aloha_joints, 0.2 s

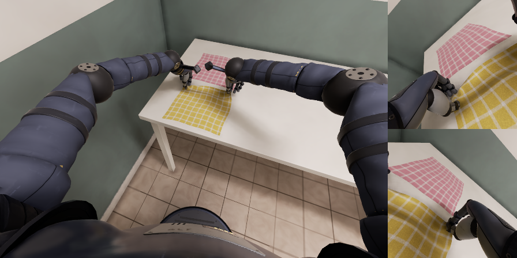R joints 88 11 -112 62 -122 57 -97, 713 -77 41, 3 -1 -100, 97 -24 3, 0, tips 16 40 124, 21 47 125, 8 49 126, -13 47 122, -28 49 109. L joints 81 17 -104 45 81 -37 25, 755 135 15, 0 -1 -100, -97 23 0, 17, tips 15 -29 125, 21 -60 126, 4 -61 126, -13 -63 122, -28 -65 109. Torso joints 656. Base. Head 8 56. Camera 120 10 555, 55 8 -83, 14 -99 0
[1.416, 0.289, -1.815, 0.789, 1.407, -0.646, 0.431, 0.17, 0.015, -0.029, 0.125, 0.021, -0.060, 0.126, 0.004, -0.061, 0.126, -0.013, -0.063, 0.122, -0.028, -0.065, 0.109, 1.542, 0.199, -1.962, 1.081, -2.131, 0.997, -1.701, 0.00, 0.016, 0.040, 0.124, 0.021, 0.047, 0.125, 0.008, 0.049, 0.126, -0.013, 0.047, 0.122, -0.028, 0.049, 0.109, 0.656, 0.000, 0.000, 0.000, 0.141, 0.976]

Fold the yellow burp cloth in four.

[1.416, 0.297, -1.821, 0.807, 1.396, -0.644, 0.447, 0.05, 0.015, -0.035, 0.124, 0.021, -0.052, 0.125, 0.004, -0.055, 0.125, -0.013, -0.058, 0.122, -0.028, -0.060, 0.109, 1.541, 0.198, -1.962, 1.078, -2.130, 0.996, -1.703, 0.00, 0.020, 0.074, 0.107, 0.019, 0.029, 0.116, 0.005, 0.037, 0.120, -0.013, 0.047, 0.122, -0.028, 0.049, 0.109, 0.656, 0.000, 0.000, 0.000, 0.141, 0.976]
